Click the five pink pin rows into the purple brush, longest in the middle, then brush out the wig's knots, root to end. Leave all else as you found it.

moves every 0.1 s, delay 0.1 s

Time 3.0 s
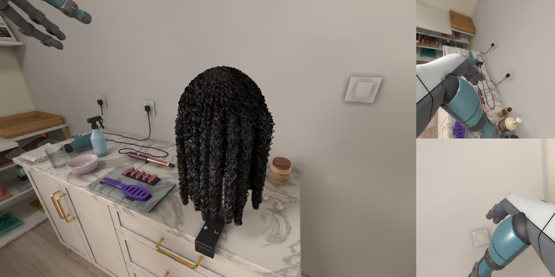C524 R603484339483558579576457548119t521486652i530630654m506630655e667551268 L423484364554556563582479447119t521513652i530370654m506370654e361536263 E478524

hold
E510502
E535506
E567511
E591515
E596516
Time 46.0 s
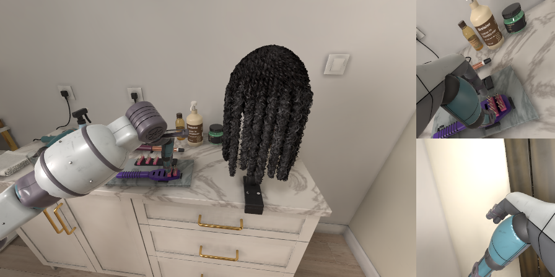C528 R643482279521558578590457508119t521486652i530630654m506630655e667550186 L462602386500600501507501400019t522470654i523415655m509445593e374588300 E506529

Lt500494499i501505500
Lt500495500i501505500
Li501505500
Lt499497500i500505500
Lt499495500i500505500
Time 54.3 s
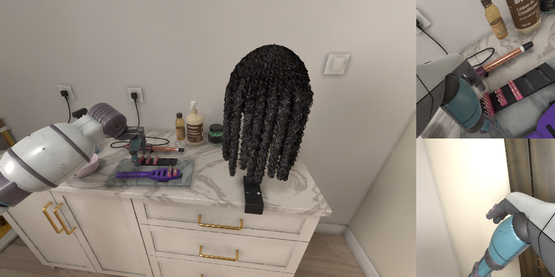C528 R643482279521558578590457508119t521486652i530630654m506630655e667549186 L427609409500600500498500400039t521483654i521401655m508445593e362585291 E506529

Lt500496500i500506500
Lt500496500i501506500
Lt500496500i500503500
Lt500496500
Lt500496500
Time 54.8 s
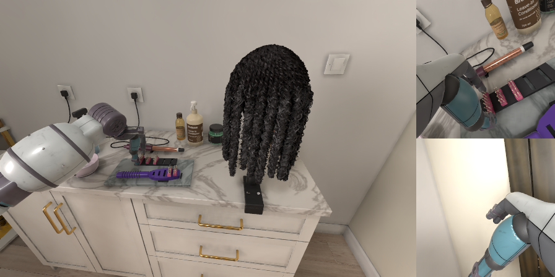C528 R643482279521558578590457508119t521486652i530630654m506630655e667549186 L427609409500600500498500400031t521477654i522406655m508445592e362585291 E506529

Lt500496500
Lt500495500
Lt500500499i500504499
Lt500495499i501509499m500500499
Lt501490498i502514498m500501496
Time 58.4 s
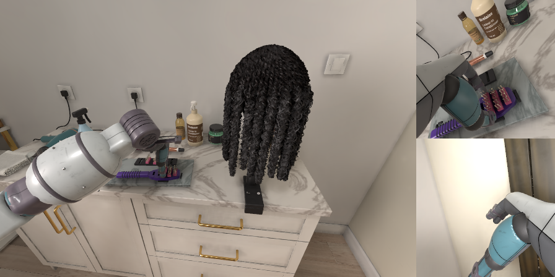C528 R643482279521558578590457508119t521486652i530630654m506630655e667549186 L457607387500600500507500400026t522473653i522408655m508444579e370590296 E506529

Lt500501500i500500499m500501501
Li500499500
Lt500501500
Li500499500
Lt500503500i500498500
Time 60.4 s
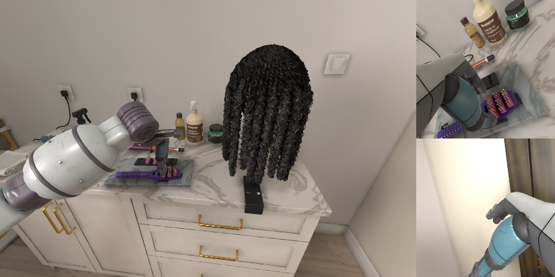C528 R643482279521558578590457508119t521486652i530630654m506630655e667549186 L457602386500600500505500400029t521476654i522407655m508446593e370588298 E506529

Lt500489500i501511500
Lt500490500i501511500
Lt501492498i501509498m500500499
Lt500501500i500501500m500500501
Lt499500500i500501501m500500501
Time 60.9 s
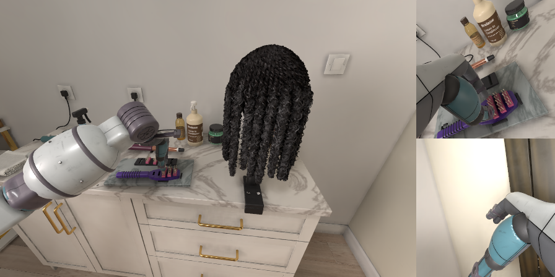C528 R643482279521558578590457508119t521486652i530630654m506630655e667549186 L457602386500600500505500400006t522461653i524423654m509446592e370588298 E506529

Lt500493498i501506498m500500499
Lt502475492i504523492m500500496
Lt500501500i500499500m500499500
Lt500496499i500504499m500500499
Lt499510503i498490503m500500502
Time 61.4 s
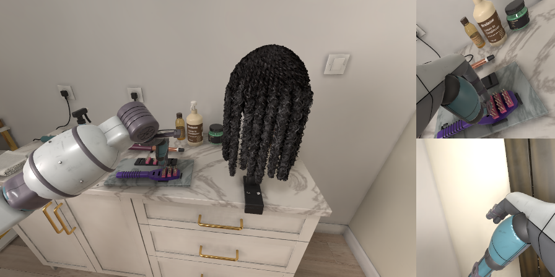C528 R643482279521558578590457508119t521486652i530630654m506630655e667549186 L457602386500600500505500400000t522454651i525430652m509445591e370588298 E506529

Lt500499500i500501500m500501500
L500502500t500507502i499492502m500500502
L500504500i499495502
L500506500
L500507500
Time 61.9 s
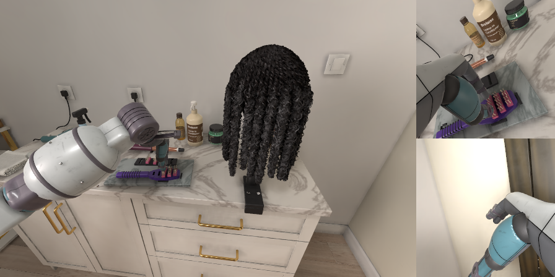C528 R643482279521558578590457508119t521486652i530630654m506630655e667549186 L457603386500600500505500400004t522459653i524424655m509446593e370588297 E506529

L500508500t500502501i500499500
L500510500t499503501
L500512500t499504501
L499514500t499505501
L499515500i500498501
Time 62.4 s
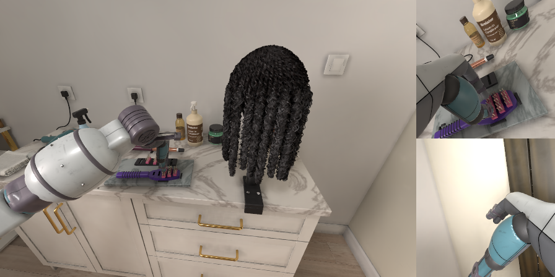C528 R643482279521558578590457508119t521486652i530630654m506630655e667550187 L457604387500600501506501400003t522458652i524424654m509446593e370589298 E506529

L500516499t499507502
Li500497501
Lt499508502
Lt499509502
Lt498510502i499497501
hold
L500512500t498511503i499496501
L500506500t498512503
L500501499e498496500
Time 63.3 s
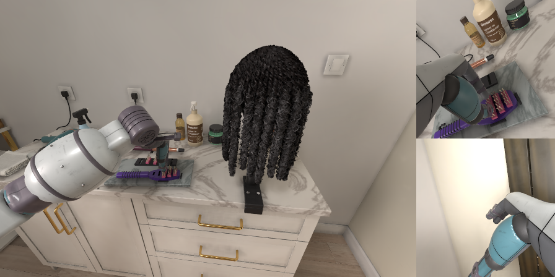C528 R643482279521558578590457508119t521486652i530630654m506630655e667550187 L457604387500600501506501400003t522458653i524424655m509446593e370589298 E506529

L499496500t499513502i499495501
L496491504500501500500t499517501i499491501
L493487510t499520500i498486500
L484490524500503500500t500510499i499489499
L477496537500505500500t501503499i499492499
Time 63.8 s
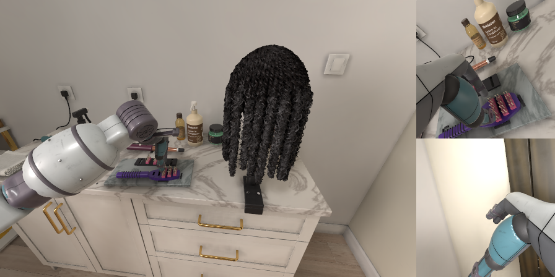C528 R643482279521558578590457508119t521486652i530630654m506630655e667550186 L456601389500600500505500400024t520475655i523415655m509446593e370587298 E506529

L472500543500505500500t501501499i499493500
L474502540500504500500t501504499i500493500
L482508528501503500500i500495500
L491512515501502500500t500502500e498500499
L497510505
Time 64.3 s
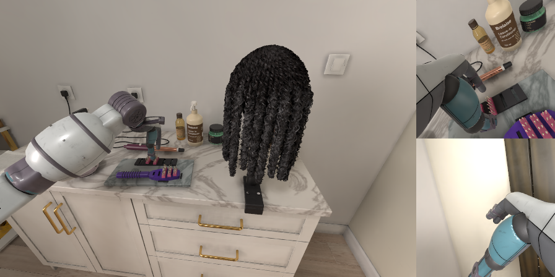C528 R643482279521558578590457508119t521486652i530630654m506630655e667550186 L445601407500600499497499400036t521481653i522403655m509446593e371584300 E506529

hold
hold
hold
L500506500
L500512500
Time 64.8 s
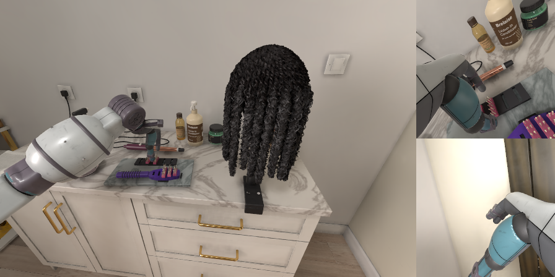C528 R643482279521558578590457508119t521486652i530630654m506630655e667549186 L444603408500600500496500400037t521482653i522402655m509446593e370584300 E506529

L499516500500499500500
L499514500
L499509499
hold
hold
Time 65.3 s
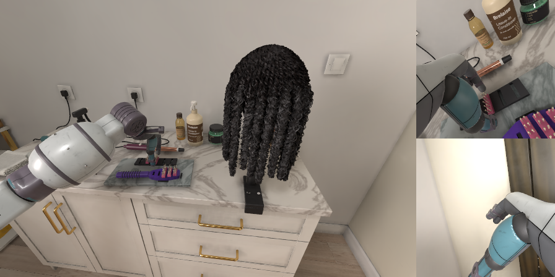C528 R643482279521559578590457508119t521486652i530630654m506630655e667549186 L444609408500600500497500400037t521482653i522402655m509446593e370587298 E506529

Lt500497500i500502500
Lt500494500i500505500
hold
Lt500496500i500505500
Lt500496500i500505500
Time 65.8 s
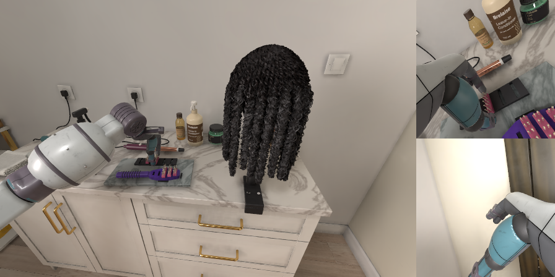C528 R643482279521558578590457508119t521486652i530630654m506630655e667549186 L443609408500600500497500400030t521477653i522406655m509446593e370587298 E506529

Li500505500
Lt500496500i500505500
Lt500496500i500505500
Lt500496500i500505500
Lt500498499i500503499
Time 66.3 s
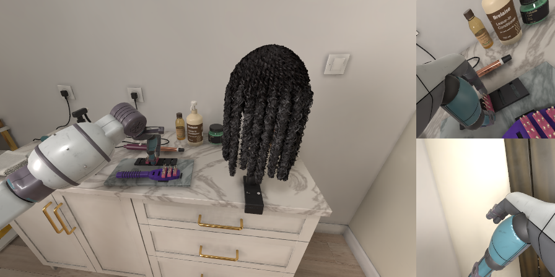C528 R643482279521558578590457508119t521486652i530630654m506630655e667549186 L443609408500600500497500400022t521472653i522413655m509446593e370587298 E506529

Lt501493498i501508498m500500497
Lt501487497i502513497m500501496
L500498500t501486497i502513497m500501496
L500490500i502513497m500500496
L501479499m500500496
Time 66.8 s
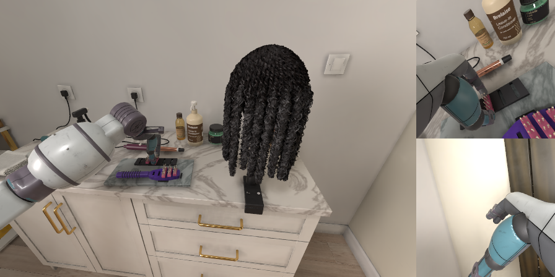C528 R643482279521558578590457508119t521486652i530630654m506630655e667549186 L443609408500600500497500400020t521471653i523415654m509446589e370587298 E506529

L504471491500499500500m500500496
L508470481500498500500m500500496
L514481466500496500500e492495495
L517494456500495500500m500500496
L517508456499495500500
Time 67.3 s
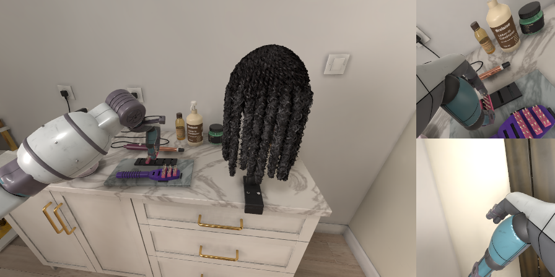C528 R643482279521558578590457508119t521486652i530630654m506630655e667550186 L447597398500600501501501400020t521471653i523415654m509446583e368583299 E506529

L514516465499496500500
L508520481m500499498
L503520493
L501513499
hold
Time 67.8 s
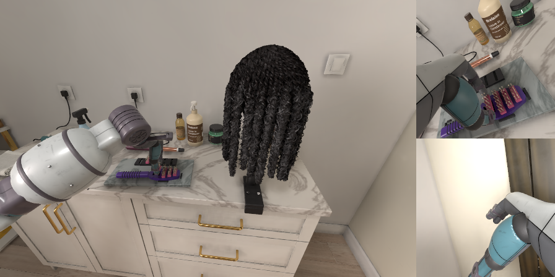C528 R643482279521559578590457508119t521486652i530630654m506630655e667550186 L452605386500600501506501400020t521471653i523415654m509445579e366588294 E506529

hold
L500500500
hold
L500502502500499500500
L500503503500498500500
L500505502
L500506500
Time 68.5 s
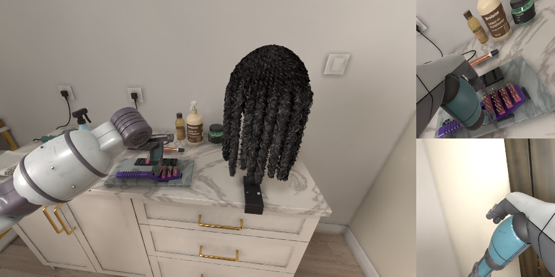C528 R643482279521558578590457508119t521486652i530630654m506630655e667550186 L452606387500600500507500400020t521471653i523415654m509445579e366589294 E506529

hold
L499502500
hold
L500500500
Lt501490498i501510498m500499500
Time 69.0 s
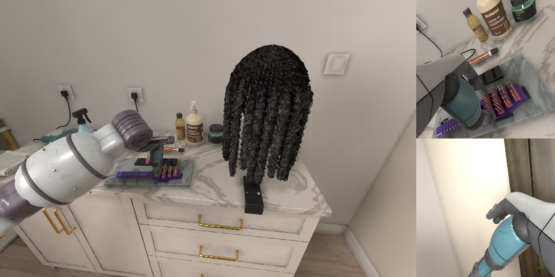C528 R643482279521558578590457508119t521486652i530630654m506630655e667550186 L452608387500600500508500400020t521471653i523415654m509445579e366589293 E506529

Lt500497500i500503500m500499500
Lt500501500i500499500m500501500
Lm500501500
Lt500501500
Li500499500
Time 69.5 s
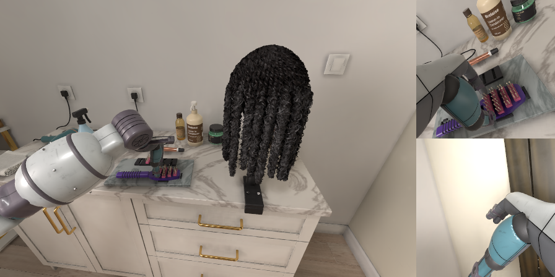C528 R643482279521558578590457508119t521486652i530630654m506630655e667550186 L452607387500600500508500400023t521472653i522413655m509445579e366589293 E506529

Lt500502500i500498500
Li500498500
Lm500500501
Li500498500m500501507
L500499500m500500507
L500494500t501501500m500500508
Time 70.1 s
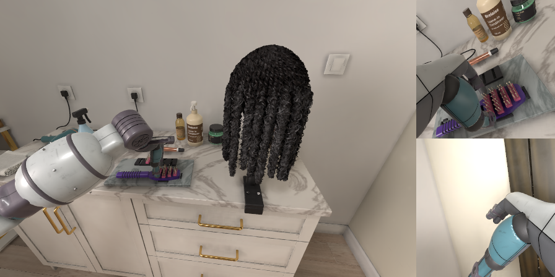C528 R643482279521558578590457508119t521486652i530630654m506630655e667550186 L452607387500600500508500400026t521474653i522410655m509446583e366589293 E506529

L500488500m500500507
L500486499500501500500i499499500m500500506e499492503
L501489498500502500500e498492502
L500494498
hold
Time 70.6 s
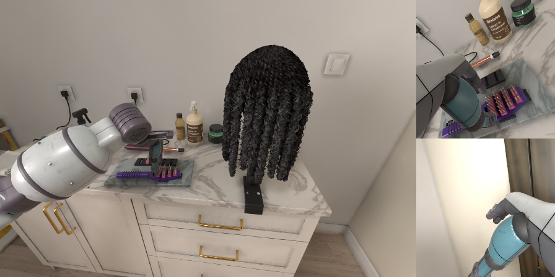C528 R643482279521558578590457508119t521486652i530630654m506630655e667550186 L452602386500600500506500400027t522475653i522408655m509446592e366587295 E506529

hold
L501500501t500499500i500501500
Lt500496500i501505500
Lt500492500i501508500
Lt500490500i501510500
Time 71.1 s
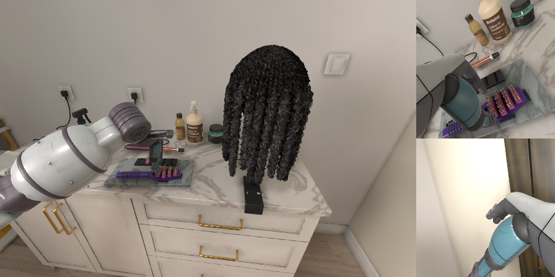C528 R643482279521558578590457508119t521486652i530630654m506630655e667550186 L452602386500600500506500400025t522474653i522410655m509446592e366587295 E506529

Lt500490500i501511500
Lt500491500i501511500
Lt500492500i501504500
Lt500498500i501504500
Lt499498500
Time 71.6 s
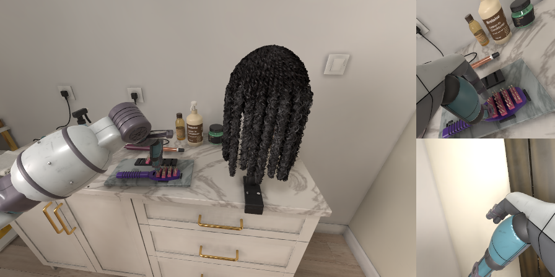C528 R643482279521558578590457508119t521486652i530630654m506630655e667550186 L452602386500600500506500400002t522458653i524425655m509446592e366587295 E506529

Lt500498499i500504499
Lt501485496i502515495m500500497
Lt500499500i500500501m500500501
Lt500496499i500504499m499500500
Lt501492498i502509497m500500496
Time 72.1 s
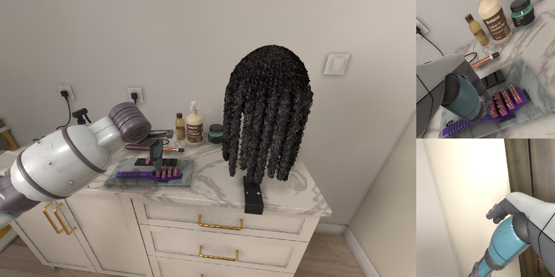C528 R643482279521558578590457508119t521486652i530630654m506630655e667550186 L452602386500600500506500400000t522453652i525432654m509446592e366587295 E506529

Lt499504502i499496501m500500501
L500502500
L500504500
L500506500t500502500
L500507500i500499500
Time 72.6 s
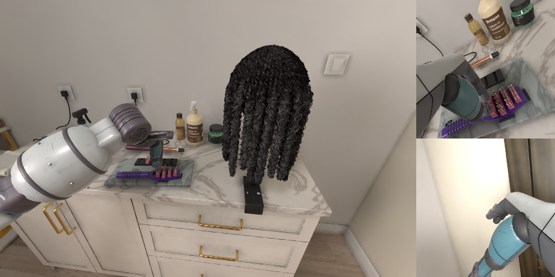C528 R643482279521558578590457508119t521486652i530630654m506630655e667550186 L452603386500600500506500400000t521456653i524428655m509446593e366587294 E506529

L500508499
L499510499
L499512500t500503501i500498501
L499514500t500504501
L499515500
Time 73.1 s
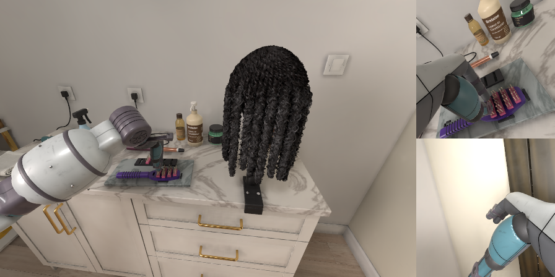C528 R643482279521558578590457508119t521486652i530630654m506630655e667550187 L452604387501600502506501400000t522454652i524429655m509446593e366588294 E506529

L499516499t499505502
Lt499506502i499497501
Lt499507502
Lt499508502
Lt499509502i499497500
hold
L499511500t499510502
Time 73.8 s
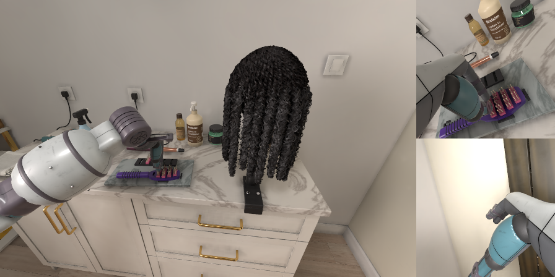C528 R643482279521558578590457508119t521486652i530630654m506630655e667550187 L452604387501600502506502400000t522453652i524428655m509446593e366588294 E506529

L499506500i499497501
L499501500t499511503i499497501
L499496499t499514502i499493501
L498490501t499518502i498489501
L495487505499501500500t499521501i498484501
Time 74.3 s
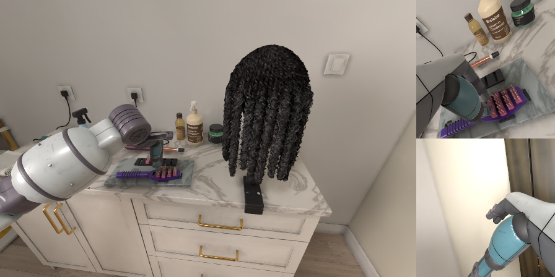C528 R643482279521559578590457508119t521486652i530630654m506630655e667550186 L452603386500600501506501400000t522457653i524428654m509446593e366588294 E506529

L487490516499502500500t500511500i499488500
L479496527500503500500t500504498i499492499
L473499534500503500500t500502499i499494500e497491502
L472500536500503500500e498491503
L473501534501503500500i499497500
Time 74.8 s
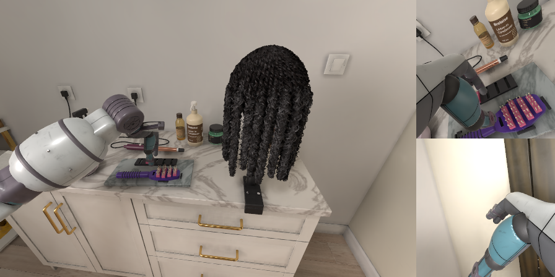C528 R643482279521558578590457508119t521486652i530630654m506630655e667550186 L445599396500600499502499400027t521475653i522410655m509446593e366584296 E506529

L478504528
L486509518501501500500t501500500
L493511509
L498509503
hold
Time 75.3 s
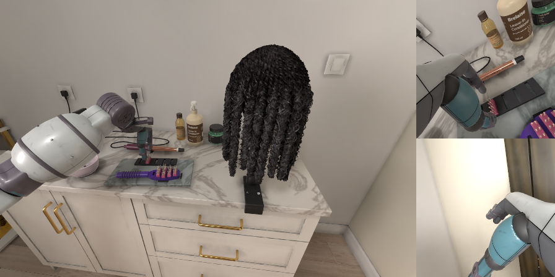C528 R643482279521558578590457508119t521486652i530630654m506630655e667550186 L435602408500600499499499400030t521477653i521407655m509446593e366583297 E506529

hold
hold
L500507500
L500513500
L500516500
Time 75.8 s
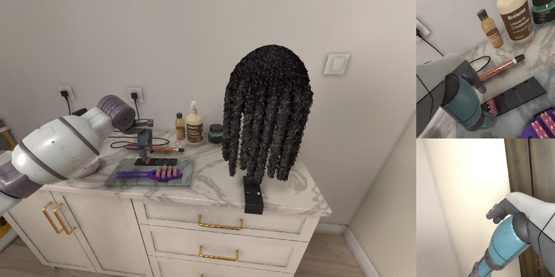C528 R643482279521558578590457508119t521486652i530630654m506630655e667550186 L435604409500600500499500400030t521477653i521407655m509446593e366584296 E506529

L500513500
L500509499
hold
hold
Lt500498500i501503500
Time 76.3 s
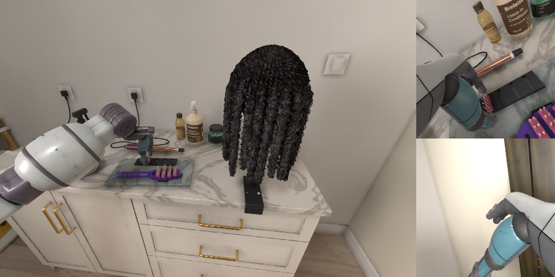C528 R643482279521558578590457508119t521486652i530630654m506630655e667550186 L435609408500600500499500400030t521477653i521407655m509446593e366586295 E506529

Lt500494500i501506500
Li501506500
Lt500495500i501506500
Lt500496500i501506500
Lt500496500i500506500
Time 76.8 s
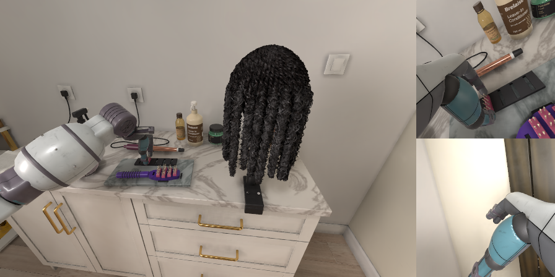C528 R643482279521558578590457508119t521486652i530630654m506630655e667550186 L435609408500600500499500400020t522470653i523414655m509446593e366586295 E506529

Lt500495500i500506500
Lt499495500i500506500
Lt500496499i501505499m500500499
Lt501490497i502510497m500500496
L500499500t501486496i502514495
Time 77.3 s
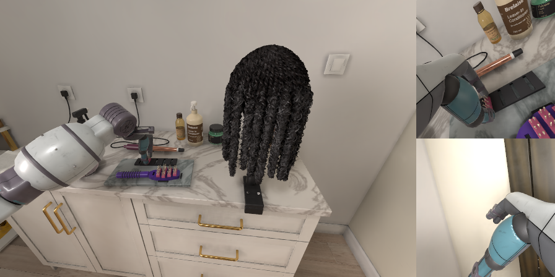C528 R643482279521558578590457508119t521486652i530630654m506630655e667550186 L435609408500600500499500400015t521468654i523419655m509446592e366586295 E506529

L500492500m500500496
L501482500t501485496i502515496m500500496
L502471497m500500496e499487506
L504468492t502485497i502514497m500500496
L510477479500498501500t502489498i502512497m500500496
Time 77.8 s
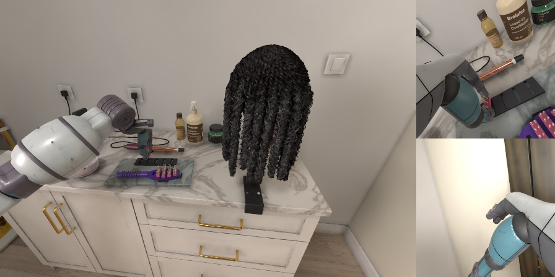C528 R643482279521559578590457508119t521486652i530630654m506630655e667549186 L436601408500600500499500400001t522459651i525428653m509446586e366583296 E506529

L519492465500496500500t500496499i500503499m500500496
L522500459500495500500t499510503i498490503m500500509
L514501473t499506503i499493504
L505501490t499502503i499496503
Lt500496501i500503501
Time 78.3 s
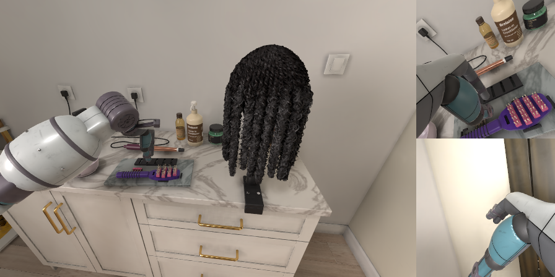C528 R643482279521558578590457508119t521486652i530630654m506630655e667549187 L443597393500600501505501400003t521460653i524426655m509446591e363583294 E506529

Lt500494500i501506500
Lt500493500i501506500
Li501506500
L500500500500501500500t500502500i499497500
L499500500501504501500t500508499i499492499
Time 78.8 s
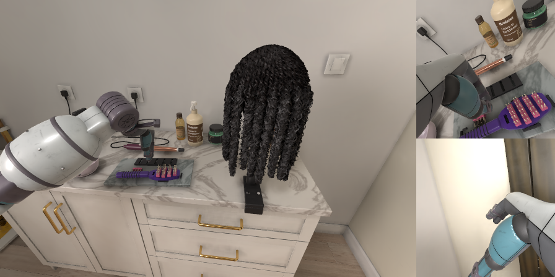C528 R643482279521558578590457508119t521486652i530630654m506630655e667549186 L443597393500600500504500400000t521452654i525432656m509446592e364583294 E506529

L498500499503507503500t500511500i498486500
L497499498504512504500t500512500i499487499
L497499498505515505500t500511500i499488499
L496498499505517505500t500511500i499490499
L497499498505517505500t500511500i498490500
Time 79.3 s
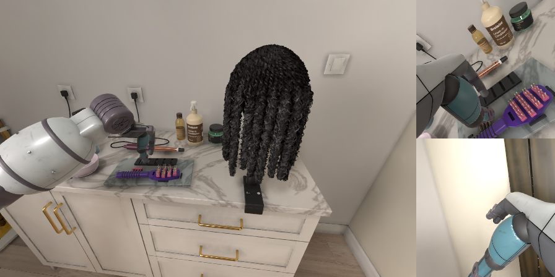C528 R643482279521558578590457508119t521486652i530630654m506630655e667549186 L441597393494600507486506401016t521468653i523416655m509445592e360582291 E506529

L496499498505517505500t500509500i499491500
L495499498506518505500i499495500
L495498499506518506500
L496499498505517506500
L496500498505517505500
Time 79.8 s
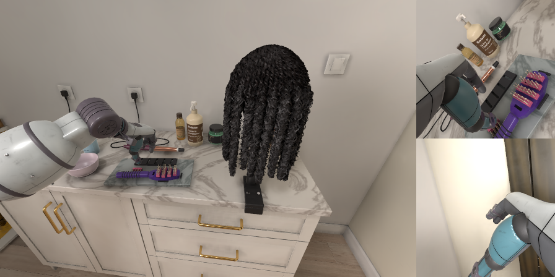C528 R643482279521558578590457508119t521486652i530630654m506630655e667550186 L439596393488597520454513412032t521478653i521406655m509445592e354580285 E506529

L495500498505518505500
L495499498506518505500e488490488
L495499498506517505500
L495499498505517505500
L494501498505518506500
